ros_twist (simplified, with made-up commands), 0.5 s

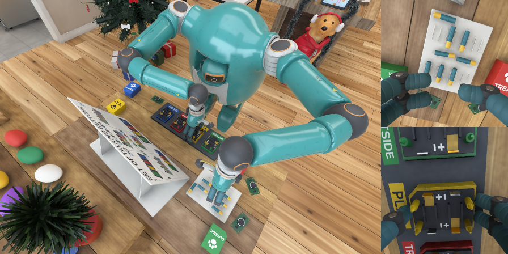R 355 83 33, -1 1 -100, 100 -1 -1, 71, tips 0 -46 145, 12 42 146, -12 42 146. L 533 297 131, 0 0 -100, -98 -22 0, 27, tips 0 23 129, 12 -21 130, -12 -21 130. Base. Camera 741 319 711, -48 -32 -82, -60 80 4

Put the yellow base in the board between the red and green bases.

right_twist: {linear: {x: -0.002, y: 0.001, z: -0.006}, angular: {x: 0.00, y: 0.00, z: 0.00}}
right_gripper: {position: 0.056}
right_thumb: {thumb_x: 0.000, thumb_y: -0.014, thumb_z: 0.001}
right_index: {index_x: 0.000, index_y: 0.011, index_z: 0.001}
right_middle: {middle_x: 0.000, middle_y: 0.011, middle_z: 0.001}
left_twist: {linear: {x: 0.000, y: 0.000, z: 0.000}, angular: {x: 0.00, y: 0.00, z: 0.00}}
left_gripper: {position: 0.018}
left_thumb: {thumb_x: 0.000, thumb_y: -0.008, thumb_z: 0.001}
left_index: {index_x: 0.000, index_y: 0.011, index_z: 0.001}
left_middle: {middle_x: 0.000, middle_y: 0.012, middle_z: 0.001}
cmd_vel: {linear: {x: 0.000, y: 0.000}, angular: {z: 0.000}}
